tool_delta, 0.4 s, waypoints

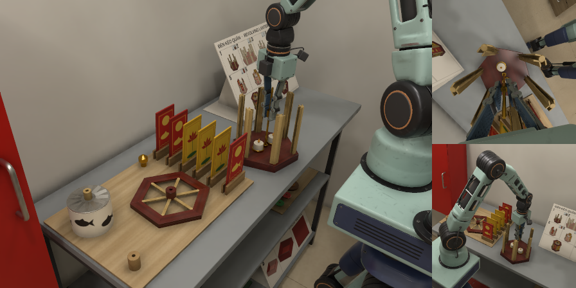R 179 535 995, 0 100 0, 59 0 -81, 15. Base. Camera 1501, 2 55 84, 100 -4 0

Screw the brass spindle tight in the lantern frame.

R500502501500501601495 B500500500
